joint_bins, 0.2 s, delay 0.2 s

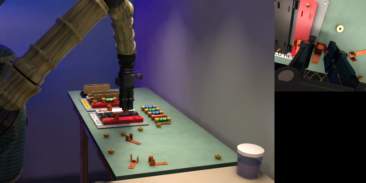R joints 137 2 44 101 -39 -53 66, 666 117 111, 0 -2 -100, -10 -99 2, 30. Torso joints 562. Base. Camera -19 -1398 621, 42 87 -26, 90 -43 3

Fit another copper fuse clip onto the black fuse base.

123 114 132 116 131 126 135 62 128 128 128 128
